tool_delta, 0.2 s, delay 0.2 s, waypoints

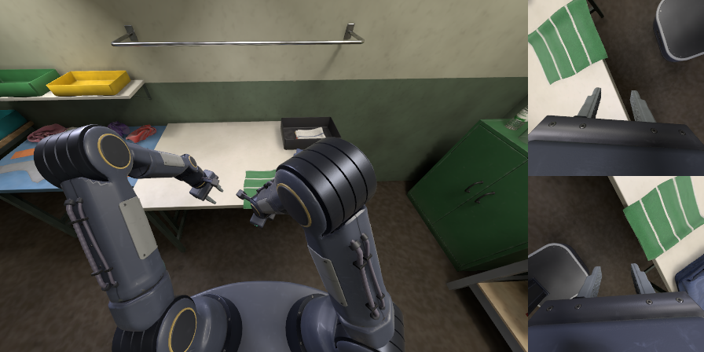R -11 653 362, -7 94 32, 43 -26 87, 49. L -203 653 458, 30 95 14, -43 26 -86, 49. Base. Head 0 49. Camera 1605, 0 75 66, 100 0 0

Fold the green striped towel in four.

R501500500500500500500 L499500500501500500500 B498485517 E501500
